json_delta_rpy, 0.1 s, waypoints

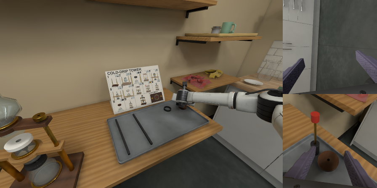R 615 -583 936, 48 -63 -62, -79 -61 0, 70. L -319 -28 602, -19 -84 -50, -20 54 -82, 128. Base. Head -24 30. Camera 153 -37 1377, 79 -36 -50, -41 -91 0

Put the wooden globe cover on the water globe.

{"right": {"position": {"x": 0.1, "y": 0.2, "z": -14.9}, "rotation": {"roll": 0.2, "pitch": -0.1, "yaw": 0.0}}, "left": {"position": {"x": -0.1, "y": 0.1, "z": -0.1}, "rotation": {"roll": 0.2, "pitch": 0.0, "yaw": -0.2}}, "head": {"pan": 0.1, "tilt": 0.1}}
